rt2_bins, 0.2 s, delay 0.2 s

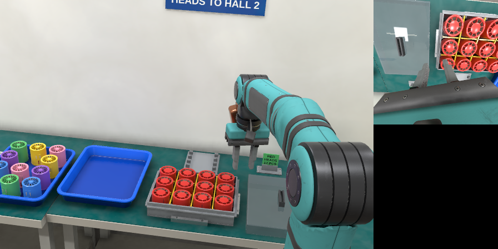R 533 -50 127, 1 1 -100, 3 100 1, 35. Camera -534 341 806, 87 -18 -45, -18 -98 4

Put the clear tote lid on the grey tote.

0 115 103 114 129 128 109 174
